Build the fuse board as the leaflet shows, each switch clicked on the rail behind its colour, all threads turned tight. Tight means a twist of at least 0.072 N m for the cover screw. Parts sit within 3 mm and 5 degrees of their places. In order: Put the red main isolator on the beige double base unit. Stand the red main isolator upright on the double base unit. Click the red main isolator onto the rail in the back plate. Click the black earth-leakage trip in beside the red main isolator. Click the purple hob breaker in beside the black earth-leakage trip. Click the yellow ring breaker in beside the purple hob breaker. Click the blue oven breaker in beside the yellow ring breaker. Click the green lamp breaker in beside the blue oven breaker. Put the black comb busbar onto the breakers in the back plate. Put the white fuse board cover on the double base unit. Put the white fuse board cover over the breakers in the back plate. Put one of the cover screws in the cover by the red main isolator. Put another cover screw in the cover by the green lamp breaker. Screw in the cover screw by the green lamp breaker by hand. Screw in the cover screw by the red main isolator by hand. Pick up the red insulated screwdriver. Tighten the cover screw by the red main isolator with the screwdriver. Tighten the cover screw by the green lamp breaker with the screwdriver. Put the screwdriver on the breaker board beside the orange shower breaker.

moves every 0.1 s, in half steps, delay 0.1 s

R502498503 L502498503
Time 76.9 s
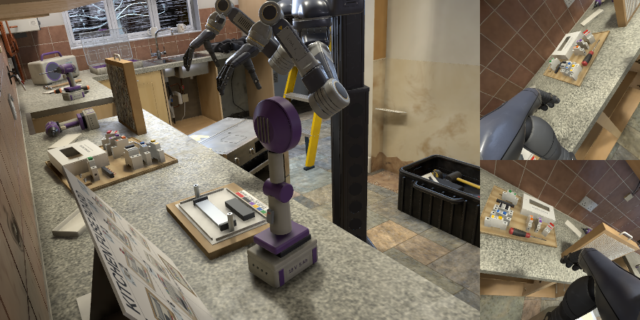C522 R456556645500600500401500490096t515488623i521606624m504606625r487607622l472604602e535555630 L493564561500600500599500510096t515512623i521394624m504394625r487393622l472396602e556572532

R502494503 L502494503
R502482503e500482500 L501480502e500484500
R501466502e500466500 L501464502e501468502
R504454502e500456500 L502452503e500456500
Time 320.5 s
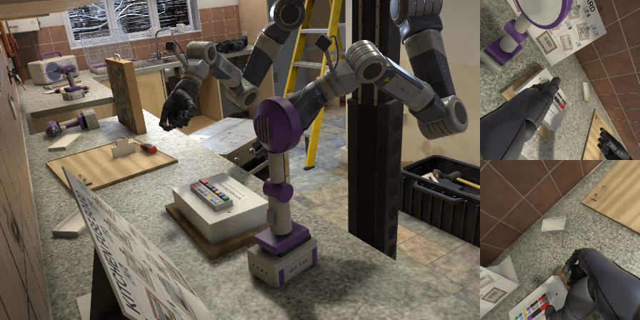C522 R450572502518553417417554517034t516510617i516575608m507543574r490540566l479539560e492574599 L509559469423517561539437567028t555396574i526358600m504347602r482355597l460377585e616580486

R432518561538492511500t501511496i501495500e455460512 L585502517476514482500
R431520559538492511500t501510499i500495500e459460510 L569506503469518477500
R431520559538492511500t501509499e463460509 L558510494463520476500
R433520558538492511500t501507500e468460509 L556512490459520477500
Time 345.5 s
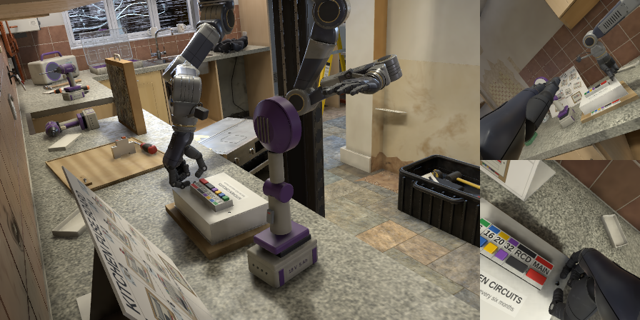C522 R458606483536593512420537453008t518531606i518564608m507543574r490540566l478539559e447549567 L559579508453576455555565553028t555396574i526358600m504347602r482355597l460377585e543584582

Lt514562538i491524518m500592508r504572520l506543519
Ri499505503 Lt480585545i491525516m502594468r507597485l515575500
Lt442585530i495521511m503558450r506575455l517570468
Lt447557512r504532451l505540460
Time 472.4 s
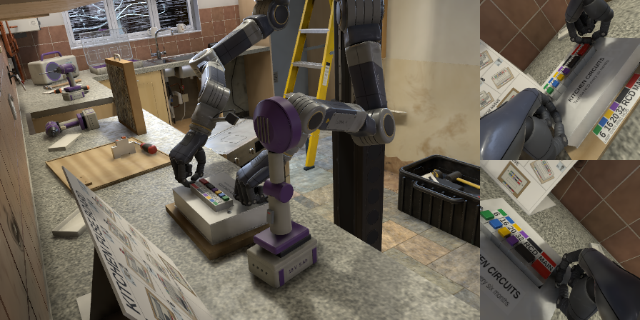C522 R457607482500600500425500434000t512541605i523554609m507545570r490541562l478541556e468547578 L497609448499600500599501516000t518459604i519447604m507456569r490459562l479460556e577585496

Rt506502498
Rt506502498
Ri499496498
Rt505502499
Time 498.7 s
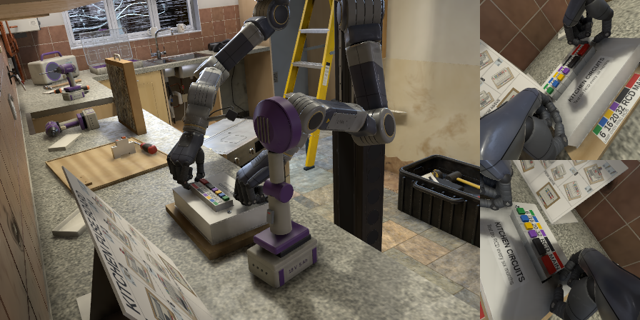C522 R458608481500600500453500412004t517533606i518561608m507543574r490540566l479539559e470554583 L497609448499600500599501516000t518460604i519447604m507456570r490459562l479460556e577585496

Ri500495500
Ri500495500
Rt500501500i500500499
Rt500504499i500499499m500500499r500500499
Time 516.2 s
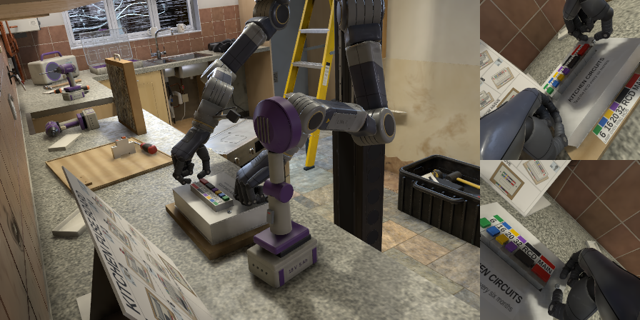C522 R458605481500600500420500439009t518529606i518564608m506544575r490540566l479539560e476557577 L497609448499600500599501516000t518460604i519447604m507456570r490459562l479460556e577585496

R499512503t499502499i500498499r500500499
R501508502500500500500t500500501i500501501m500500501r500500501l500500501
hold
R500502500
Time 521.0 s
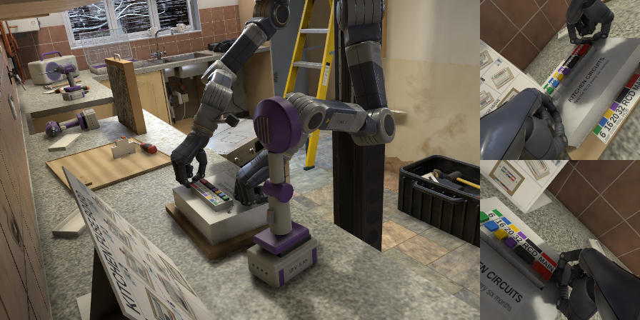C522 R458608482500600500421500439000t511540604i525553607m506545571r490541563l478540556e476557577 L497609448499600500599501516000t518460604i519447604m507456570r490459562l479460556e577585496

Rl500500501
Rt506502498i497496497r500500501
Rt507503498i497496497m500500501
Rt507503498i497496497
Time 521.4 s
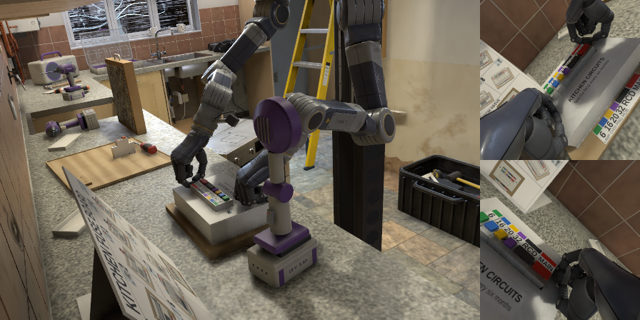C522 R458608482500600500421500439000t512539605i523553608m506545571r490541563l478540557e476557577 L497609448499600500599501516000t518460604i519447604m507456570r490459562l479460556e577585496

Rt507504498
hold
Rt504499500i499501500
Rt504498500i499503500
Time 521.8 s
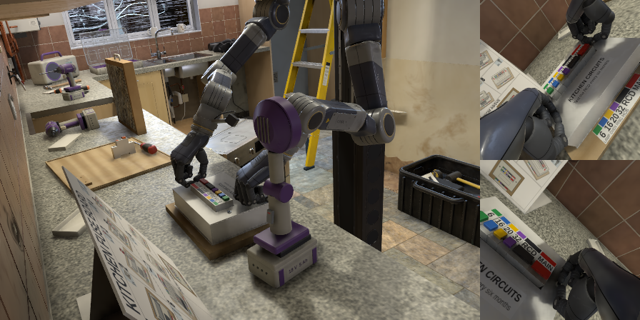C522 R457608482500600500421500439000t516538605i520554607m506545572r490541564l478540557e476557577 L497609448499600500599501516000t518460604i519447604m507456570r490459562l479460556e577585496

Rt504497500i499505500
R503500498t501498500
Rt496499500i503502500
Rt492500500i507499500
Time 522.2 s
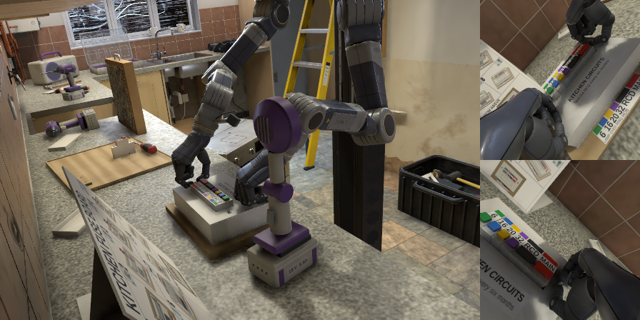C522 R458608482500600500421500439002t520534605i519559607m506545572r490541564l478540557e476557577 L497609448499600500599501516000t518460604i519447604m507456570r490459562l479460556e577585496

Rt490502500i508497500
Ri505496500
Rt499504500i501495499
Rt504507499i497493498
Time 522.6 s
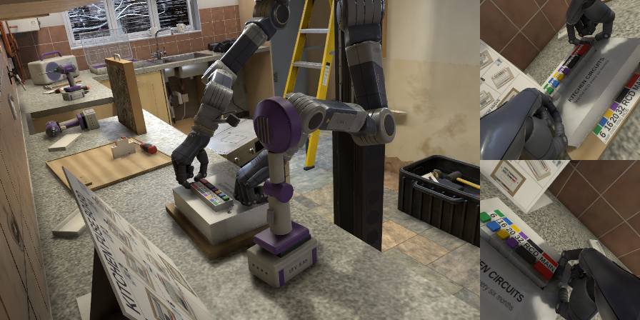C522 R458608482500600500421500439001t510535605i526557607m506545572r490541564l478540557e476557577 L497609448499600500599501516000t518460604i519447604m507456570r490459562l479460556e577585496

Rt505508498i495492497
Rt505504499
Ri497496498
Rt505503498
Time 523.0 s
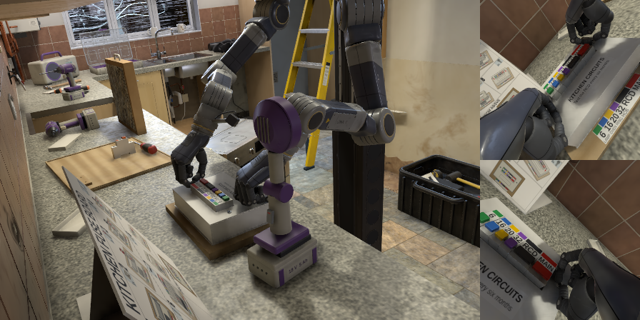C522 R458608482500600500421500439000t511540605i524553607m506545572r490541564l478540557e476557577 L497609448499600500599501516000t518460604i519447604m507456570r490459562l479460556e577585496

Rt506503498
Rt506503498i497497498
Rt507503498
hold
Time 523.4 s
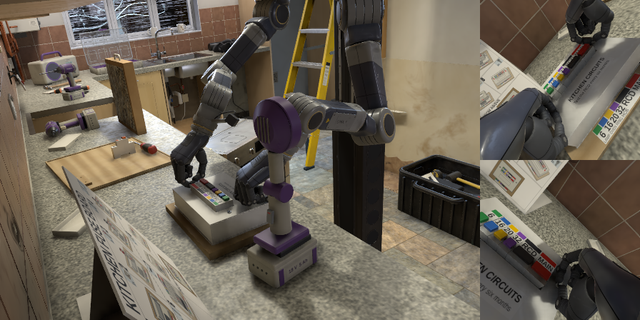C522 R457608482500600500421500439000t513539605i523553607m506545572r490541564l478540557e476557577 L497609448499600500599501516000t518460604i519447604m507456570r490459562l479460556e577585496

Rt507504497i499496498
Rt506505497
Rt504498499i499503500
Rt504497499i499506500
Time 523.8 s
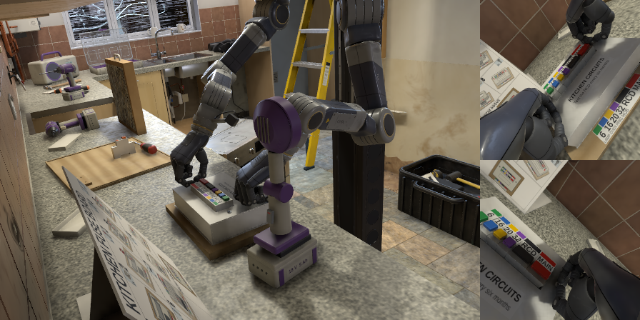C522 R457608482500600500421500439000t516537605i519554607m506545572r490541564l478540557e476557577 L497609448499600500599501516000t518460604i519447604m507456570r490459562l479460556e577585496

R507498496
Rt498498500i501503500
Rt493500500i506500500
Rt489501501i508497500
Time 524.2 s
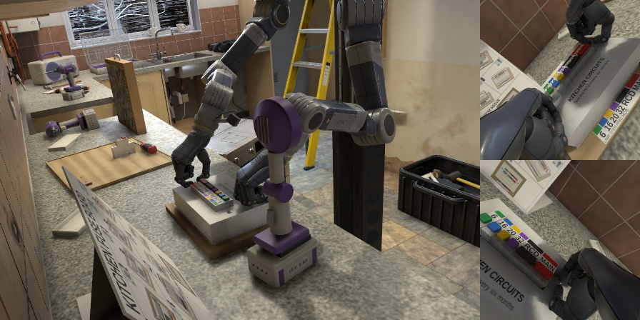C522 R458608482500600500421500439003t519534604i519560607m506545572r490541564l478540557e476557577 L497609448499600500599501516000t518460604i519447604m507456570r490459562l479460556e577585496

Rt491502500i507497500
Rt496503500i502495500
Rt502506499i498494499
Rt505508498i495491497
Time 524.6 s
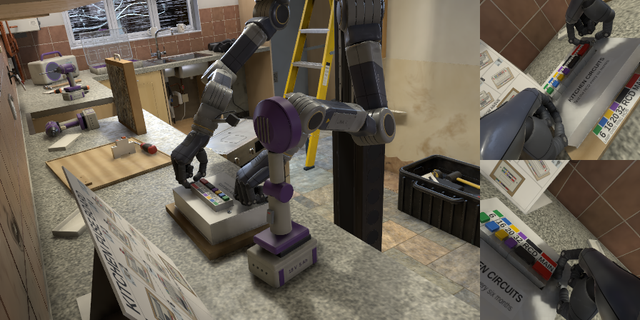C522 R458608482500600500421500439000t508536605i527557608m506545572r490541564l478540557e476557577 L497609448499600500599501516000t518460604i519447604m507456570r490459562l479460556e577585496

Rt506505499
Ri497496498
Rt506503499
Rt506503498i497496497
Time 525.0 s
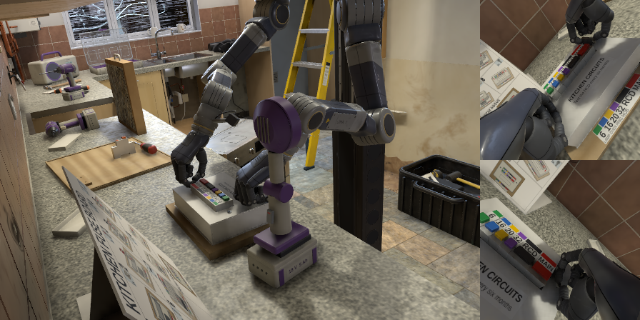C522 R458608482500600500421500439000t510539605i524553607m506545572r490541564l478540557e476557577 L497609448499600500599501516000t518460604i519447604m507456570r490459562l479460556e577585496

Rt507504498i497496497
Rt507504497
Rt507505497i498496497
Rt507505497
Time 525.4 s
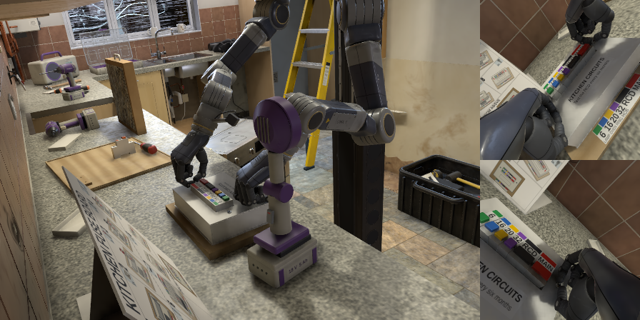C522 R458608482500600500421500439000t513537606i521554608m506545572r490541564l478540557e476557577 L497609448499600500599501516000t518460604i519447604m507456570r490459562l479460556e577585496

hold
Rt503500500i499501500
Rt503498499i499504500
Rt502497499i499505499
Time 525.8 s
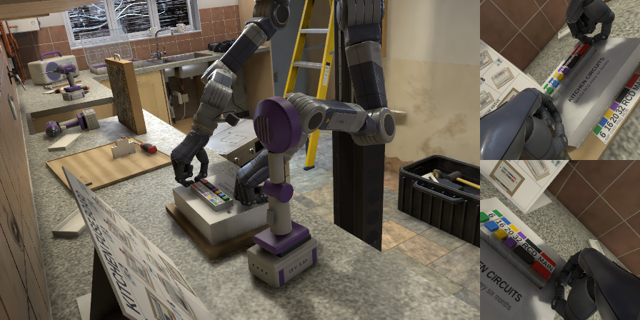C522 R458608482500600500421500439000t517536605i519555608m506545572r490541564l478540557e476557577 L497609448499600500599501516000t518460604i519447604m507456570r490459562l479460556e577585496

Rt500498499i501504499
Rt495499500i504501500
Rt491501500i508498500
Rt490502500i508496500
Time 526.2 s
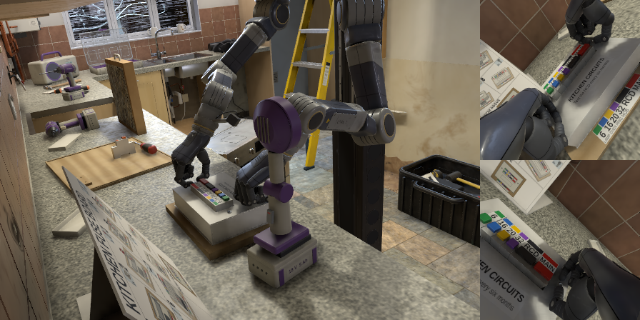C522 R458608482500600500421500439003t519534604i519560607m506545572r490541564l478540557e476557577 L497609448499600500599501516000t518460604i519447604m507456570r490459562l479460556e577585496

Rt494503501i504496500
Rt500505500i499495499
Rt505507499i496492498
Rt505507498i495492497
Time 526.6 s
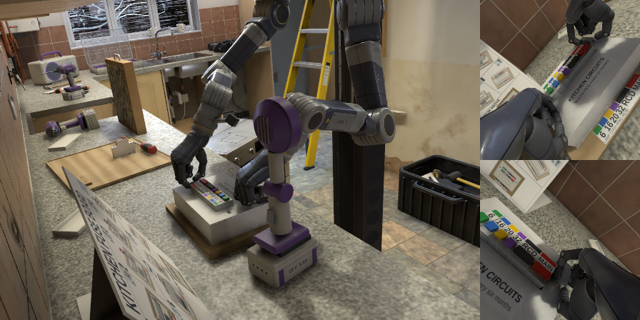C522 R458608482500600500421500439000t509537605i527556607m506545572r490541564l478540557e476557577 L497609448499600500599501516000t518460604i519447604m507456570r490459562l479460556e577585496

Rt505504498i497495498
hold
Rt506503498
Rt507503498i497496498
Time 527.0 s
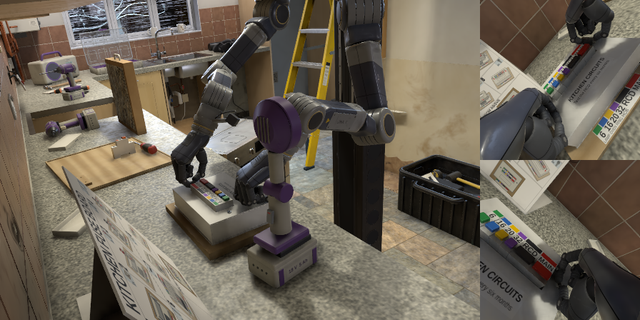C522 R458608482500600500421500439000t510539605i524553607m506545572r490541564l478540557e476557577 L497609448499600500599501516000t518460604i519447604m507456570r490459562l479460556e577585496

Rt507504497i496496497
Rt507504497i496496497
Rt507505497i498496497
Rt506506497
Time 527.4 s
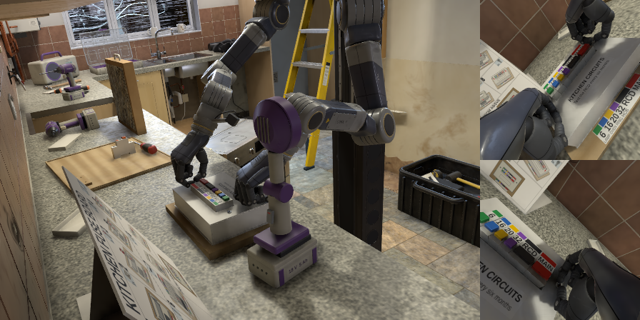C522 R458608482500600500421500439000t514537606i520554608m506545572r490541564l478540557e476557577 L497609448499600500599501516000t518460604i519447604m507456570r490459562l479460556e577585496

Rt505506497
Rt503499500i500502500
Rt503497499i499505499
hold
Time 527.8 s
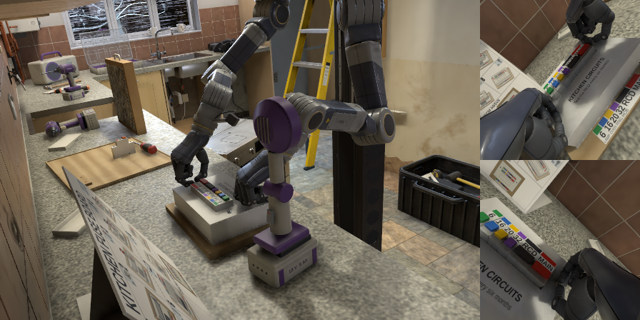C522 R458608482500600500421500439000t517536605i519555608m506545572r490541564l478540557e476557577 L497609448499600500599501516000t518460604i519447604m507456570r490459562l479460556e577585496

Rt497498500i502503500
Rt492500500i506500500
Rt490502500i509497500
Rt492503500i506496500
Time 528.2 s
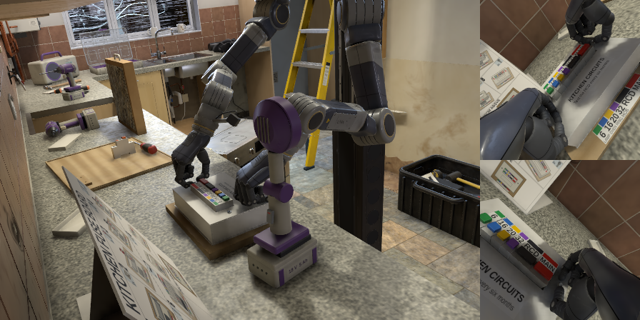C522 R458608482500600500421500439003t516534605i521560607m506545572r490541564l478540557e476557577 L497609448499600500599501516000t518460604i519447604m507456570r490459562l479460556e577585496

Rt498504500i502495500
Rt503506499i497493498
Rt505507498i495491497
Rt505504499i496494498
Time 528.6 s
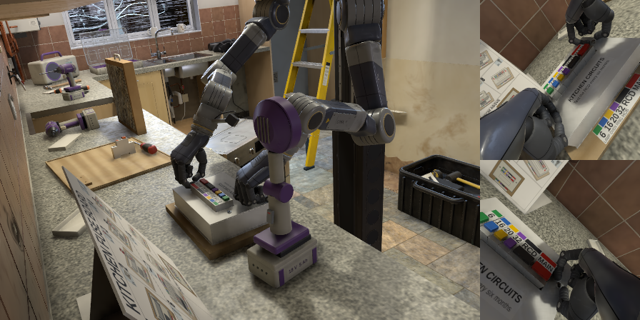C522 R458608482500600500421500439000t510539604i526555607m506545572r490541564l478540557e476557577 L497609448499600500599501516000t518460604i519447604m507456570r490459562l479460556e577585496

hold
Rt506503498i497496497
Ri497496497
Rt507503498i497496497
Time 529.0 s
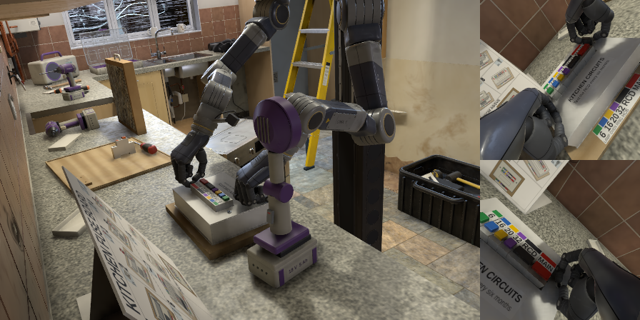C522 R458608482500600500421500439000t511539605i524553608m506545572r490541564l478540557e476557577 L497609448499600500599501516000t518460604i519447604m507456570r490459562l479460556e577585496

Rt508504498
Ri498496497
Rt508505497
hold
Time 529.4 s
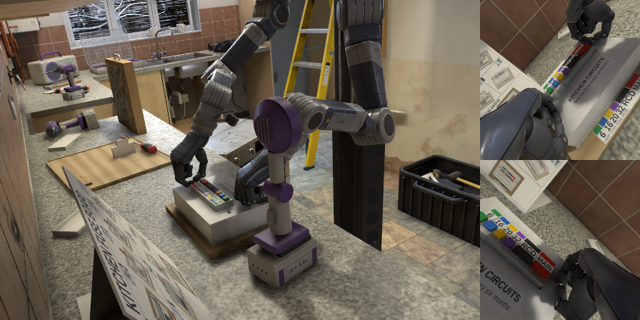C522 R457608482500600501421500439000t513537605i521554608m506545572r490541564l478540557e476557577 L497609448499600500599501516000t518460604i519447604m507456570r490459562l479460556e577585496

Rt504499500i500502500
Rt502498499i499505500
Rt502497500i499505500
Rt499498500i501503500
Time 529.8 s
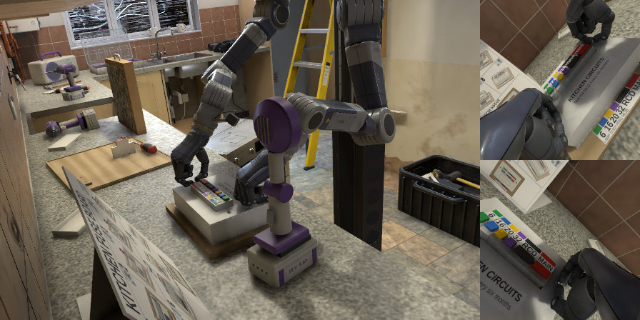C522 R458607482500600500421500439000t519536605i519557608m506545572r490541564l478540557e476557577 L497609448499600500599501516000t518460604i519447604m507456570r490459562l479460556e577585496

R500498500t494499500i505501500
Rt490501500i508498500
Rt490502500i507497500
Rt495503500i503495499
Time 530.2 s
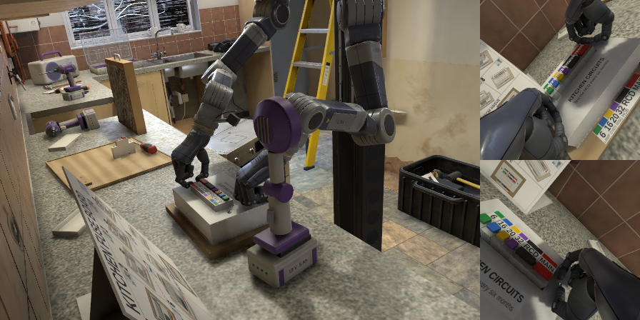C522 R458607481500600500421500439003t514534605i523559608m506545572r490541564l478540557e476557577 L497609448499600500599501516000t518460604i519447604m507456570r490459562l479460556e577585496

Rt501505499i499494498
Rt505507498i496492497
Rt506506499i496493498
hold
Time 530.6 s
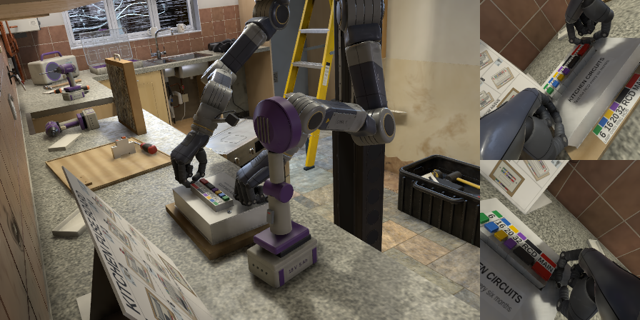C522 R458608482500600500421500439000t510538604i526554607m506545572r490541564l478540557e476557577 L497609448499600500599501516000t518460604i519447604m507456570r490459562l479460556e577585496

Rt506504498i497496498
hold
R504502500t507504497i497496497
Rt507504497i497496497
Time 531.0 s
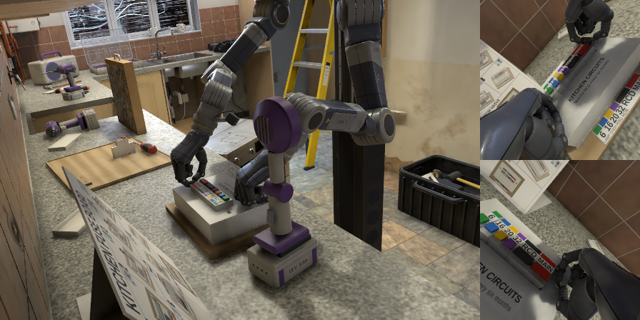C522 R458607482500600500421500439000t511538606i524554608m506545572r490541564l478540557e476557577 L497609448499600500599501516000t518460604i519447604m507456570r490459562l479460556e577585496

Rt507505497
Rt506506496i498495497
Rt505506496
Rt504500499i499501500
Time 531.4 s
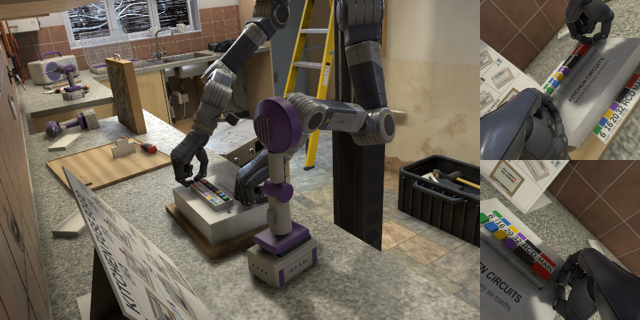C522 R458607482500600500421500439000t516536606i520555608m506545572r490541564l478540557e476557577 L497609448499600500599501516000t518460604i519447604m507456570r490459562l479460556e577585496

Rt503499499i499503500
Rt502498499i499505500
Rt500498500i500504500
Rt496499500i504502500
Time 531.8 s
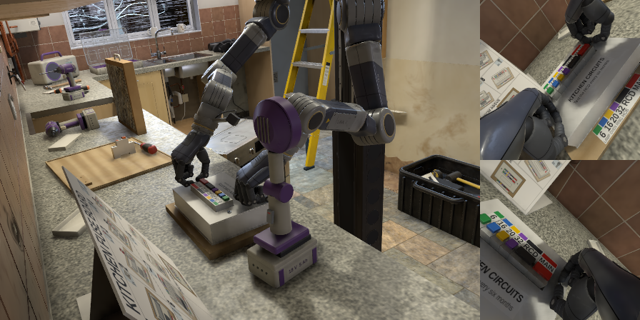C522 R458607482500600500421500439000t519536605i519557608m506545572r490541564l478540557e476557577 L497609448499600500599501516000t518460604i519447604m507456570r490459562l479460556e577585496

Rt491500500i507499500
Rt490501500i508497500
Rt493502500i505496499
Rt499504500i501495499
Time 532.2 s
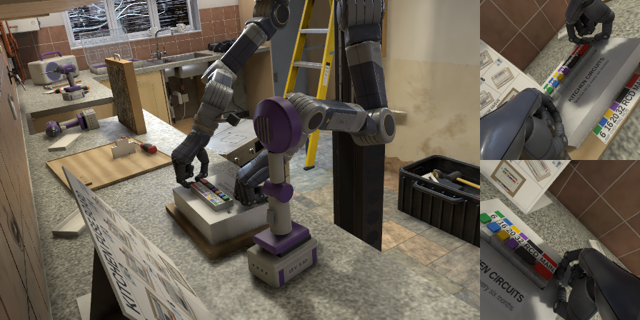C522 R458608482500600500421500439002t513535605i524559608m506545572r490541564l478540557e476557577 L497609448499600500599501516000t518460604i519447604m507456570r490459562l479460556e577585496

Rt504507499i497493498
Rt506508498i495491497
Rt505504499i496494498
R506498498
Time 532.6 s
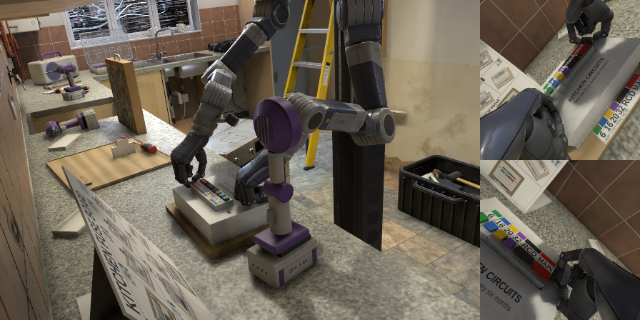C522 R458607482500600500421500439000t511539605i525553607m506545572r490541564l478540557e476557577 L497609448499600500599501516000t518460604i519447604m507456570r490459562l479460556e577585496

Rt506503498
Ri496496497
Rt507504497
Rt508504497
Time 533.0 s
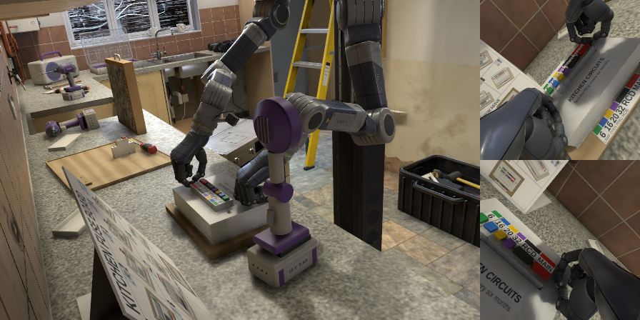C522 R458607482500600500421500439000t511539606i524553608m506545572r490541564l478540557e476557577 L497609448499600500599501516000t518460604i519447604m507456570r490459562l479460556e577585496

Ri498495497
Rt507506496
hold
Rt503499499i500502499
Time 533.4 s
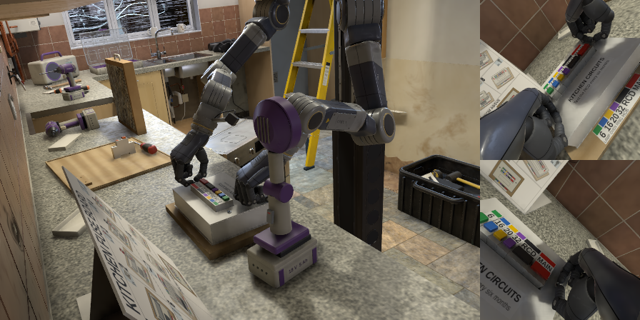C522 R458607482500600500421500439000t517537606i519555608m506545572r490541564l478540557e476557577 L497609448499600500599501516000t518460604i519447604m507456570r490459562l479460556e577585496

Rt502498499i499505499
Rt501497499
Rt497498500i502503500
Rt493499500i506500500
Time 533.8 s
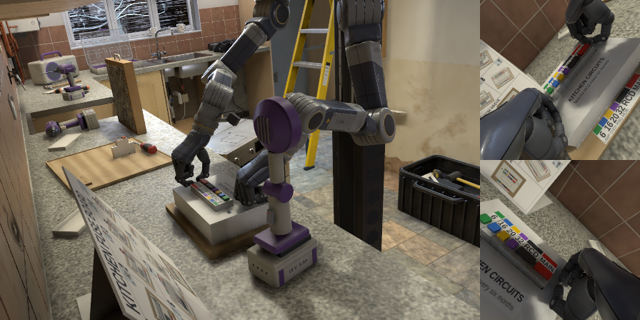C522 R458607482500600500421500439002t519535605i518559607m506545572r490541564l478540557e476557577 L497609448499600500599501516000t518460604i519447604m507456570r490459562l479460556e577585496

Rt490501500i508498500
Rt492502500i507497500
Rt497504500i503495500
Rt502506499i498493498
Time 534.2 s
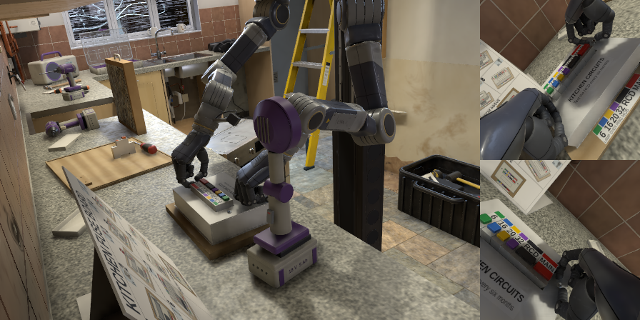C522 R458607482500600500421500439001t510535605i526558607m506545572r490541564l478540557e476557577 L497609448499600500599501516000t518460604i519447604m507456570r490459562l479460556e577585496

Rt505507498i495491497
Rt505505499
Rt505504499
hold
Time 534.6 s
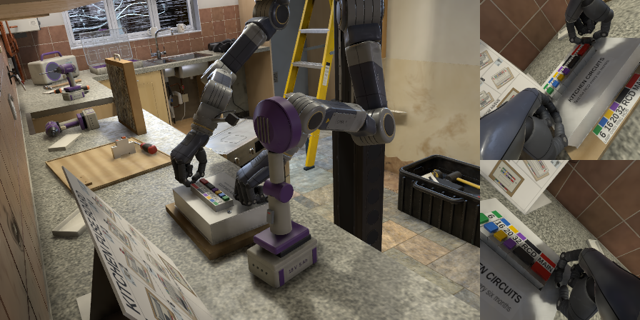C522 R458607482500600500421500439000t510539605i525553607m506545572r490541564l478540557e476557577 L497609448499600500599501516000t518460604i519447604m507456570r490459562l479460556e577585496

Rt506503498i496496497
Rt507503497
Rt508503497i496496497
Rt508504497
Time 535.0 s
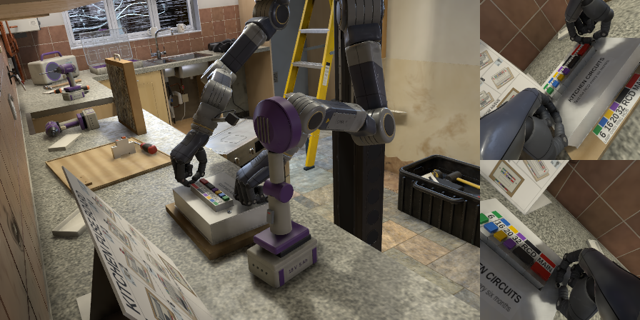C522 R458607482500600500421500439000t511538605i522554608m506545572r490541564l478540557e476557577 L497609448499600500599501516000t518460604i519447604m507456570r490459562l479460556e577585496

Rt507506497
hold
Rt502500499i499501500
Rt503499499i499504500
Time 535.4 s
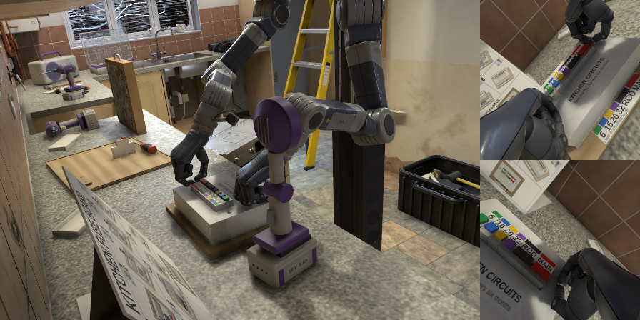C522 R458607482500600500421500439000t517536606i519555608m506545572r490541564l478540557e476557577 L497609448499600500599501516000t518460604i519447604m507456570r490459562l479460556e577585496

Rt503498499i499505500
Rt499498500i500504500
Rt494499500i504502500
Rt491500500i508499500
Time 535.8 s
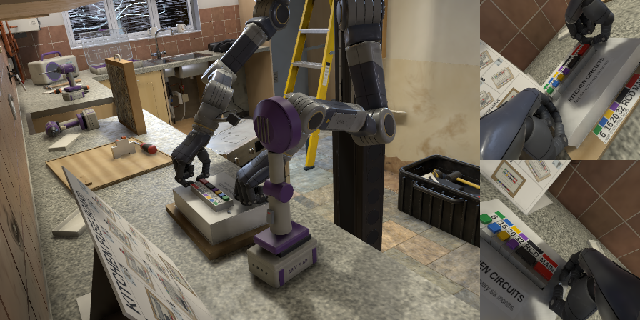C522 R458607481500600500421500439002t520535605i519559607m506545572r490541564l478540557e476557577 L497609448499600500599501516000t518460604i519447604m507456570r490459562l479460556e577585496

Rt490502500i508497500
Rt494503500i504495500
Rt500505500i499494499
Rt505507498i496492497
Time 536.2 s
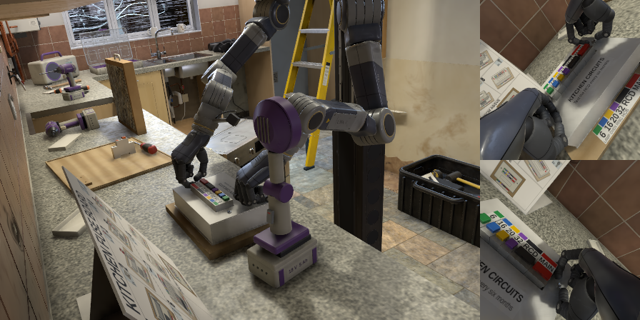C522 R458607482500600500421500439000t509536605i527558608m506545572r490541564l478540557e476557577 L497609448499600500599501516000t518460604i519447604m507456570r490459562l479460556e577585496

Rt506507498i496492497
Rt505504499i497495498
hold
Rt505504498
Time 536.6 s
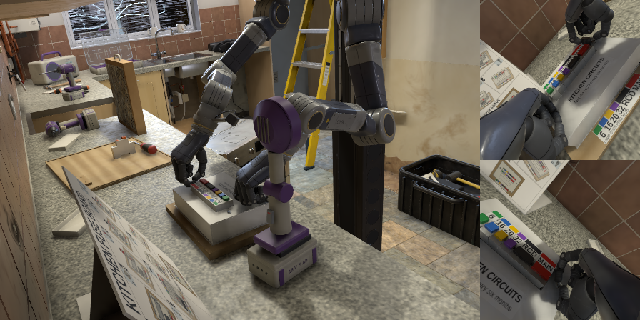C522 R458607482500600500421500439000t510539605i525553608m506545572r490541564l478540557e476557577 L497609448499600500599501516000t518460604i519447604m507456570r490459562l479460556e577585496

hold
Rt506504497i497496497
hold
Rt506504497
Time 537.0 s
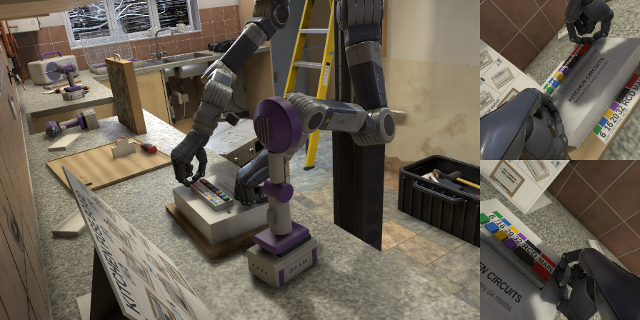C522 R458607482500600500421500439000t510539606i524554608m506545572r490541564l478540557e476557577 L497609448499600500599501516000t518460604i519447604m507456570r490459562l479460556e577585496

Rt506505497
hold
Rt500499499i501501499
Rt498498498i502504499
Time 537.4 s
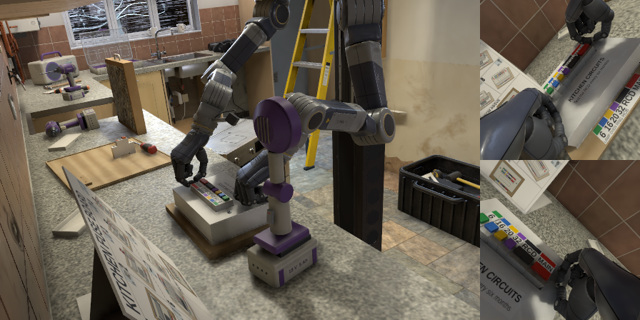C522 R458607482500600500421500439000t514537606i522555608m506545572r490541564l478540557e476557577 L497609448499600500599501516000t518460604i519447604m507456570r490459562l479460556e577585496

Rt498498499
Rt497498500i503502500
Rt497500500i504499500
Rt496501500
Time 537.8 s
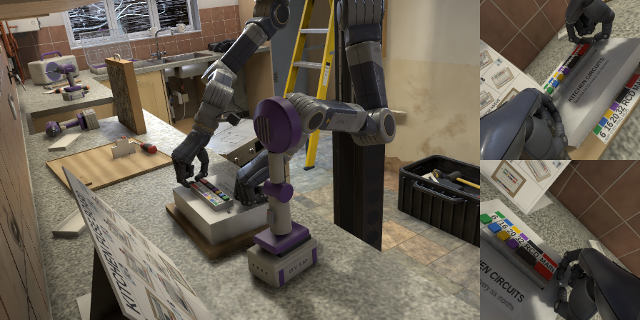C522 R458607481500600500421500439001t512535605i524558607m506545572r490541564l478540557e476557577 L497609448499600500599501516000t518460604i519447604m507456570r490459562l479460556e577585496

Ri501498500
Rt500503500i499496500
Rt504506499i497493498
Rt506507498i495492497
